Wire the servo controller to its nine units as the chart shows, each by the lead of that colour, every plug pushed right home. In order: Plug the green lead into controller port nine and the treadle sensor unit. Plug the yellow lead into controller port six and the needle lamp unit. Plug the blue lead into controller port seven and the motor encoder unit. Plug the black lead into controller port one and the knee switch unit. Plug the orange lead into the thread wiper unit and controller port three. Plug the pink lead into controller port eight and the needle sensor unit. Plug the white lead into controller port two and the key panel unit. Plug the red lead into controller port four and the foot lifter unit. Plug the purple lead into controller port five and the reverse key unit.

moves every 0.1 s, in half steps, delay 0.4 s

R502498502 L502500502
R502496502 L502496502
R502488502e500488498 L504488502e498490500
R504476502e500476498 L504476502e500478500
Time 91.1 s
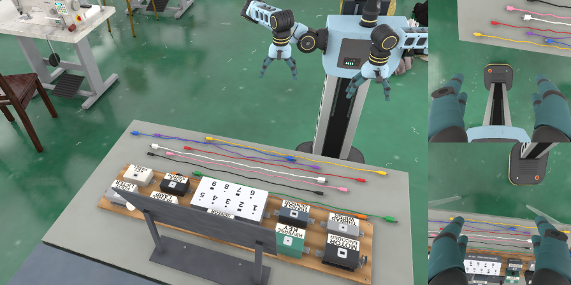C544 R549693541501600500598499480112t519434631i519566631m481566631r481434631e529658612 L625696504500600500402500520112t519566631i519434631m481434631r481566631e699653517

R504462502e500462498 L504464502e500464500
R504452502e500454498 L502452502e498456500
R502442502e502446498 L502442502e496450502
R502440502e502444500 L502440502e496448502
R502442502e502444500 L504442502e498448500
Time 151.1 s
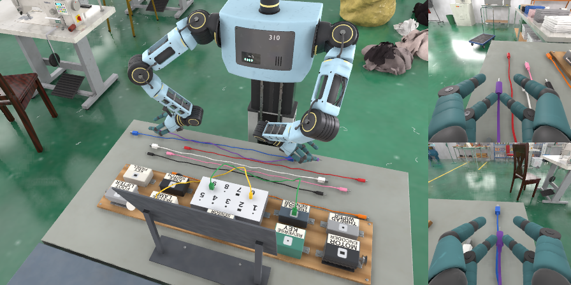C544 R413754538413543522525500597043t518471630i519530631m481512632r481488632e417668523 L578753484587543476473500404044t519530631i519470631m481490630r481508630e569683450

R498494482500494502500 L502432536500486500500e490470476
R496494476500490500500 L505418554500482500500e474460474
R496496472500490500500 L509426566500482500500e472468484
R494500470500488500500 L515442586500480498500e484494502
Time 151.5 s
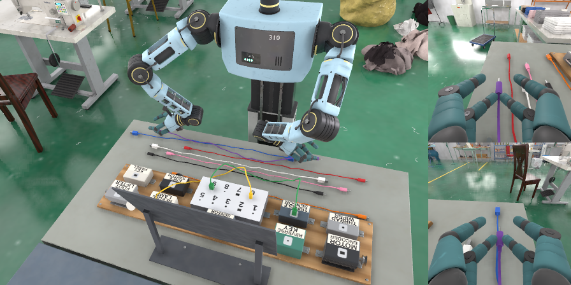C544 R413754538412543522525500597043t518471630i519530631m481512632r481488632e417668523 L578752484588542477474500403044t519530631i519470631m481490630r481508630e569683450

R496502470500486500500 L519458600500478498500
R498504476500488500500 L521474596500480498500
R500506484500490500500 L523496580500486498500
R500510492 L523534552500492498500
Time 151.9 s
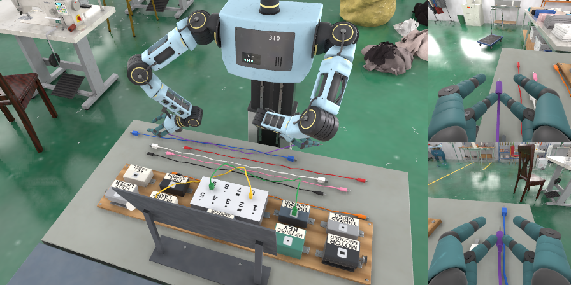C544 R412754533411542517519500598043t518471630i519530631m481512632r481488632e417668522 L579738496589543486485500401044t519530631i519470631m481490630r481508630e566678447

R498516498 L524572532
R500518502 L520588514e514538534
R500518504500502500500 L516586502500500502500e516536532
R500516504498504500500 L508572490500504502500e510524524
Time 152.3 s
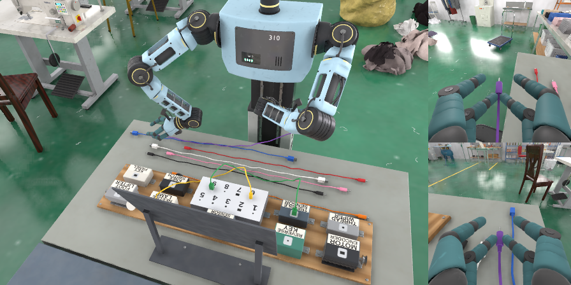C544 R411755529410542511512500599043t518471630i519530631m481512632r481488632e418668520 L583737510591542494494499400044t519530631i519470631m481490630r481508630e565683452

R500514506500506500500 L502560480500508502500
R500514506500506500500 L496544468500512502500
R502512506500508500500 L494534458500514504500
R502510506 L491524446500518504500
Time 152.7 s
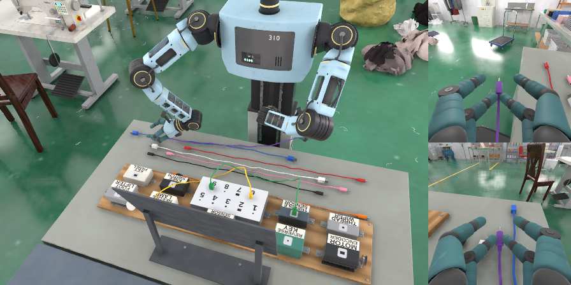C544 R411758530410542512513500599043t518471630i519530631m481512632r481488632e419670520 L585752511591541494494500400044t519530631i519470631m481490630r481508630e567689458

R504508506500506500500 L491520442500520502500
R504508504500506500500 L493518448500518500500
R502508504 L494516462500514500500
R502506502500504500500 L496518474500512502500
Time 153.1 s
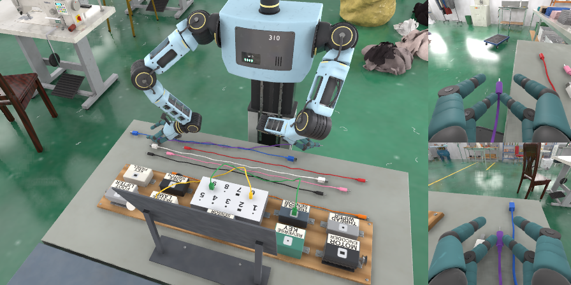C544 R410761531411542516517500598043t518471630i519530631m481512632r481488632e420672520 L584759504590542487486500401044t519530631i519470631m481490630r481508630e566689459

R502504502 L496518484500510502500
L498512492
hold
R502500502
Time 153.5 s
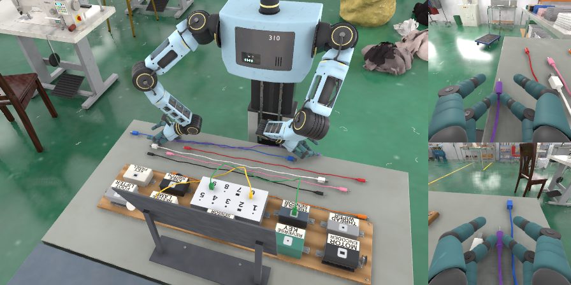C544 R411762531411542518520500598043t518471630i519530631m481512632r481488632e421673519 L582762496588542479477500403044t519530631i519470631m481490630r481508630e564688459

hold
hold
L506482502500498500500
L510460506500494500500
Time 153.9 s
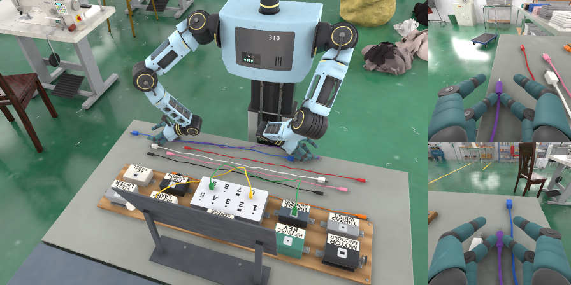C544 R411763531411542519521500598043t518471630i519530631m481512632r481488632e421673519 L582763495588542477474500403044t519530631i519470631m481490630r481508630e563689460

L512436512500490500500
L512420522500486500500
L510414534500486500500
L508414544500484498500
L505420554498484498500
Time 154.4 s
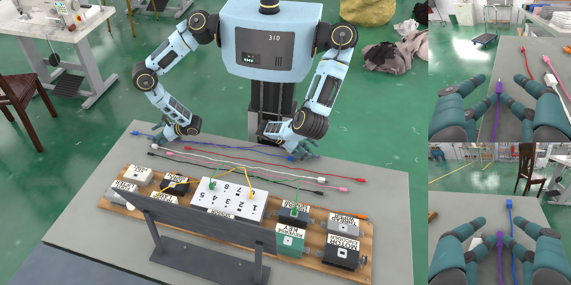C544 R410763531411542519521500598043t518471630i519530631m481512632r481488632e421673519 L582759495588543478476500403044t519530631i519470631m481490630r481508630e564686456

L505430560500484498500
L513464562500486498500
L519504558500486498500
L524548542500490498500
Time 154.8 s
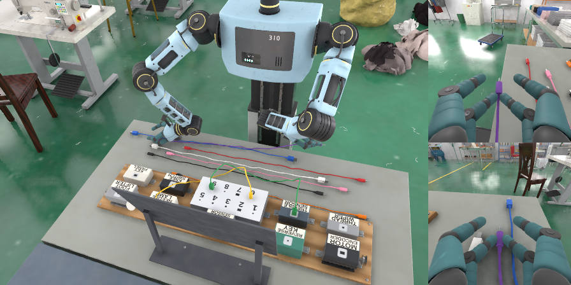C544 R411763531411542519521500598043t518471630i519530631m481512632r481488632e421673519 L584745501589543486484500401044t519530631i519470631m481490630r481508630e567683451

L520576520
L514588498500500500500
L506588482500506500500
L498574460500514502500
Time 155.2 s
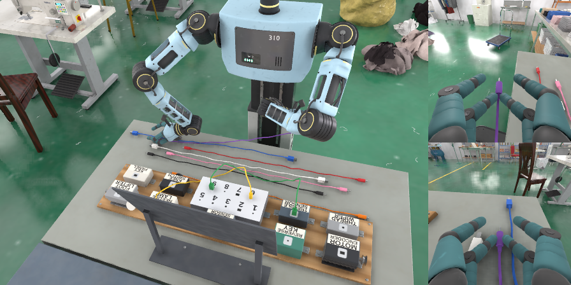C544 R411763531411542519521500598043t518471630i519530631m481512632r481488632e421673519 L586740511590543493493499400044t519530631i519470631m481490630r481508630e567686454

L491556438500522502500
L487540422500528504500
L485532418500532502500
L489522436500528502500
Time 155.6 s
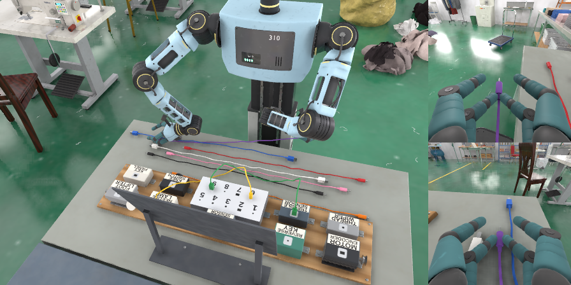C544 R411763531411542519521500598043t518471630i519530631m481512632r481488632e421673519 L587755511591541492492500400044t519530631i519470631m481490630r481508630e567690459

L492514460500520502500e496500502
L496506482
hold
hold
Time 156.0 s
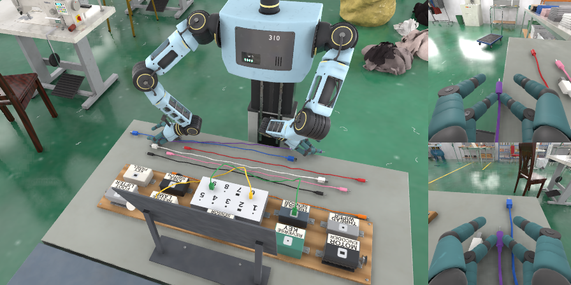C544 R410763531411542519521500598043t518471630i519530631m481512632r481488632e421673519 L585762497588542478476500403044t519530631i519470631m481490630r481508630e564689459

L502500500500502500500
hold
hold
Rm500506500r500494500
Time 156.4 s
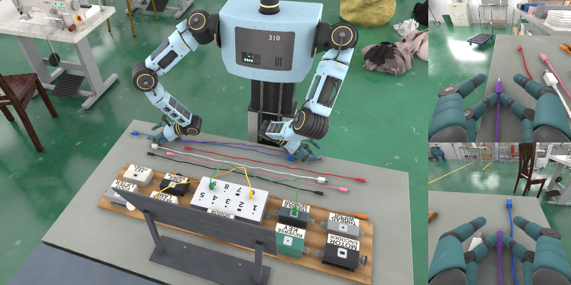C544 R411763531411542519521500598043t518471630i519530631m481512632r481488632e421673519 L584763493586542473470500405044t519530631i519470631m481490630r481508630e564689459

Rm500509500r500491500 L504500502
Rm500509499r500491499
Rm500505500r500495500
Rm500499500r500501500
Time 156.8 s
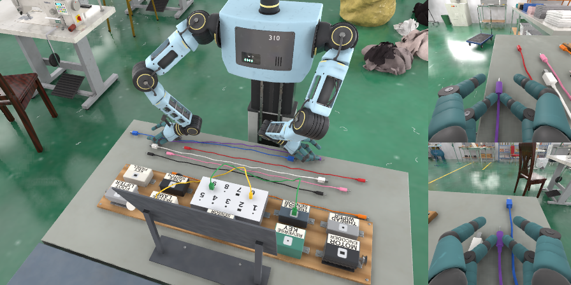C544 R410763531411542519521500598043t518471630i519530631m481512632r481488632e421673519 L584763493586542472469500405044t519530631i519470631m481490630r481508630e564689459

Rm500497500
Rr500503500
Rm500498500
hold
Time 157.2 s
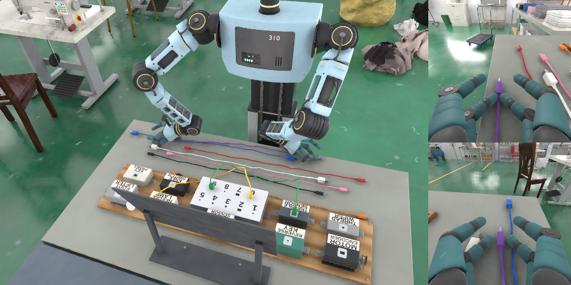C544 R411763531411542519521500598043t518471630i519530631m481520631r481480631e421673519 L584763493586542472469500405044t519530631i519470631m481490630r481508630e564689459

hold
Lm500495500r500509500
Lm500493500r500507499
Lm500491500r500507499
Lm500496500r500505500
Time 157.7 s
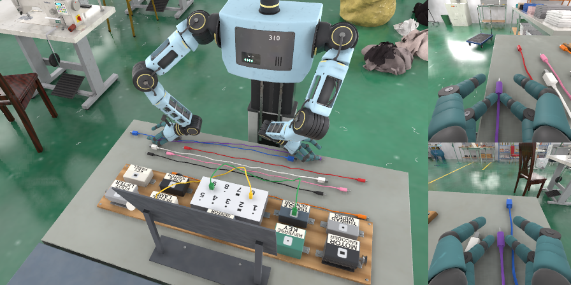C544 R410763531411542519521500598043t518471630i519530631m481517631r481483631e421673519 L584763493586542472469500405044t519530631i519470631m481490630r481508630e564689459

Lm500501501r500501502
Lm500503501r500499502
Lm500503501
hold
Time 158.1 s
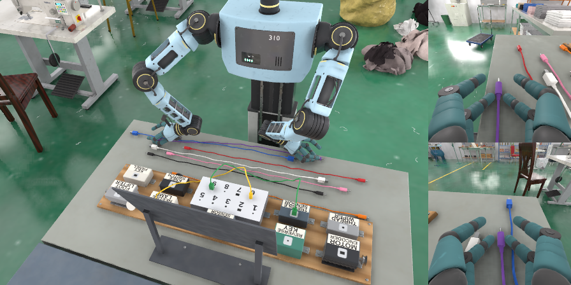C544 R411763531411542519521500598043t518471630i519530631m481517631r481483631e421673519 L584763493586542472469500405044t519530631i519470631m481482630r481515629e564689459

hold
Lm500501500
Le514508502
Le530514502
R504494502 L496496502500498500500e532514502
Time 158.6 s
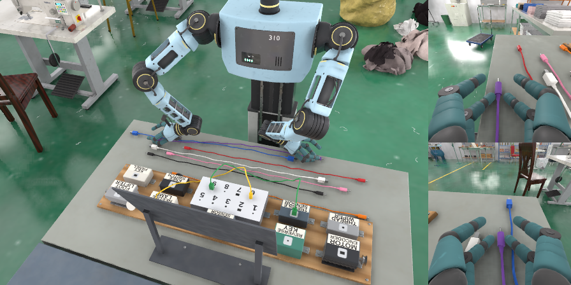C544 R411763531411542519521500598043t518471630i519530631m481517631r481483631e421673519 L584763493586542472469500405044t519530631i519470631m481485631r481514631e564689459

R504482502500502500500 L484482506500494500500e518506498
R500466502500506500500 L462468508500488500500
R494450504500512500500 L432462507498478500500
R484448510500518500500 L408466503498470500500
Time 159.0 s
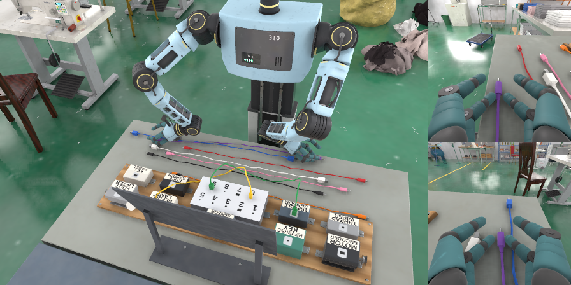C544 R411763531411542519521500598043t518471630i519530631m481517631r481483631e421673519 L584763493586542472469500405044t519530631i519470631m481486631r481514631e568691460

R470460518498522502500 L394476497500466500500
R456478526498524502500e478468542 L392484495500464500500
R448498529500524502500e484480546 L392492493500464500500
R452512530500520500500e492494542 L402500495500466502500
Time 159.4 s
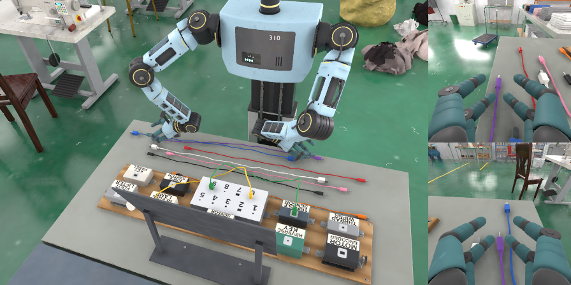C544 R410755532413543524526500596043t518471630i519530631m481517631r481483631e417667522 L573758495589542482480500402044t519530631i519470631m481486631r481514631e566690459

R464520524500514500500e500506524 L426512495500476502500
R480518514e502508514 L454518498500484502500
R492510506 L480516500e488508524
hold
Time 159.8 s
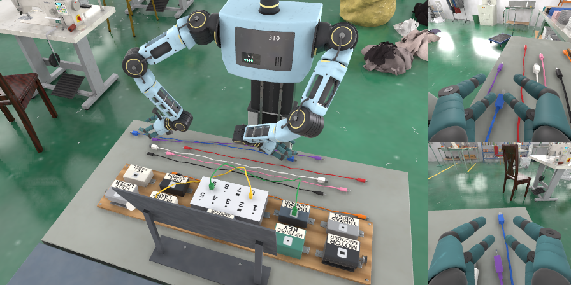C544 R401754537417543536540500592043t518471630i519530631m481517631r481483631e414663529 L554756494591542502502500400044t519530631i519470631m481486631r481514631e558688462

hold
hold
hold
Lm500499500r500501500
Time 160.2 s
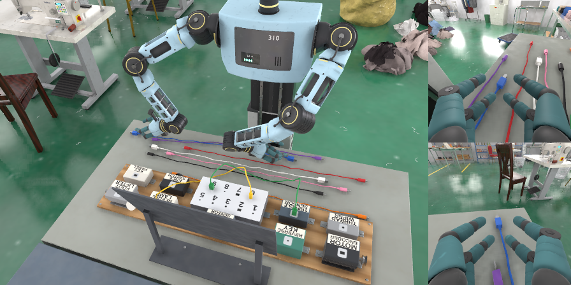C544 R398757539418543539543500590043t518471630i519530631m481517631r481483631e414664531 L548758494590542509509500400044t519530631i519470631m481486631r481514631e555689467

hold
hold
Lm500499500
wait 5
Rm500496500r500504500
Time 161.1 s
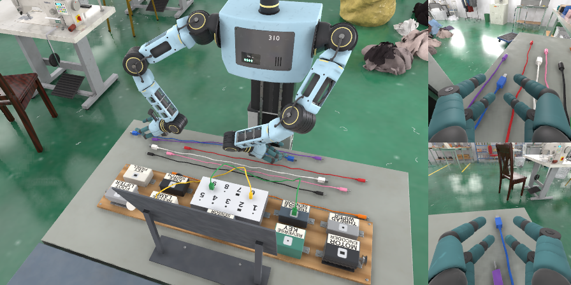C544 R398757539418543538543500590043t518471630i519530631m481517631r481483631e414664531 L548758494590542508509500400044t519530631i519470631m481485631r481515631e555689467

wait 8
R472508518500492502500 L528504508500506500500
R446518531502484502500e500502530 L550508515500512500500
R444526533502484502500 L552518513
R464528522500490500500 L536526506
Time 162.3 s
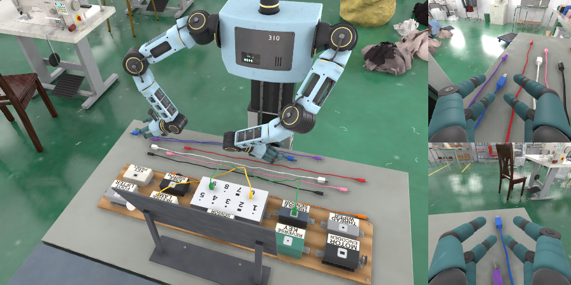C544 R398757539418543538543500590043t518471630i519530631m481513631r481487631e414664531 L548758494590542508509500400044t519530631i519470631m481485631r481515631e555689467

R484524508 L518526500
R496518500 L508520498
R502510498 L504512498
hold
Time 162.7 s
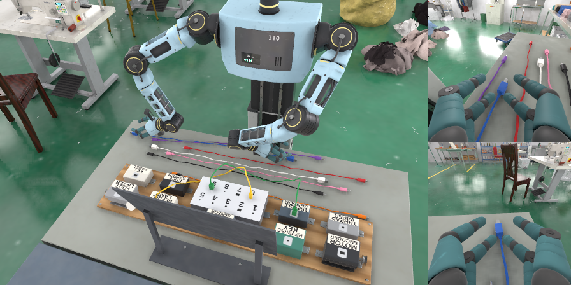C544 R390760543415541533536500593043t518471630i519530631m481513631r481487631e414665535 L555760495591542503504500400044t519530631i519470631m481485631r481515631e559691466

hold
hold
Lr500501501
hold
